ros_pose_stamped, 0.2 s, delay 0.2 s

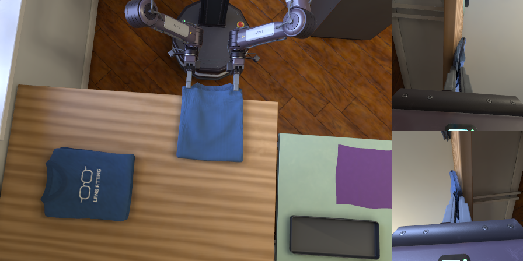R 528 -101 815, 100 0 -7, -7 0 -100, 6. L 526 108 814, 100 1 -8, 8 0 100, 6. Base. Camera 907 -52 2074, -14 0 -99, -7 100 1
right_pose: {position: {x: 0.5285, y: -0.1011, z: 0.8146}, orientation: {x: -0.518, y: 0.516, z: -0.481, w: 0.484}}
right_gripper: {position: 0.0058}
left_pose: {position: {x: 0.5260, y: 0.1076, z: 0.8140}, orientation: {x: 0.518, y: 0.519, z: 0.483, w: 0.478}}
left_gripper: {position: 0.0060}
base: {forward: 0.0000, left: 0.0000, turn_left: 0.000}

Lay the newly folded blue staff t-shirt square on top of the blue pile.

right_pose: {position: {x: 0.5286, y: -0.1012, z: 0.8149}, orientation: {x: -0.518, y: 0.516, z: -0.481, w: 0.484}}
right_gripper: {position: 0.0527}
left_pose: {position: {x: 0.5261, y: 0.1076, z: 0.8143}, orientation: {x: 0.519, y: 0.520, z: 0.482, w: 0.477}}
left_gripper: {position: 0.0481}
